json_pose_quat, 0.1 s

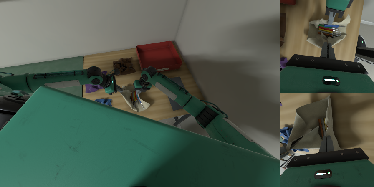R 469 154 79, -16 28 -95, 47 -82 -33, 2. L 415 254 151, 24 -43 -87, -87 -49 0, 2. Base. Head 18 62. Camera 116 23 779, 44 14 -88, 31 -95 0
{"right": {"position": [0.469, 0.154, 0.079], "rotation": [0.160, -0.953, -0.252, 0.042], "gripper": 0.002}, "left": {"position": [0.415, 0.254, 0.151], "rotation": [0.127, 0.836, -0.488, 0.218], "gripper": 0.002}, "base": [0.000, 0.000, 0.000], "head": [0.315, 1.082]}

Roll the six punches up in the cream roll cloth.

{"right": {"position": [0.466, 0.160, 0.076], "rotation": [0.177, -0.951, -0.252, 0.043], "gripper": 0.001}, "left": {"gripper": 0.001}, "head": [0.313, 1.083]}
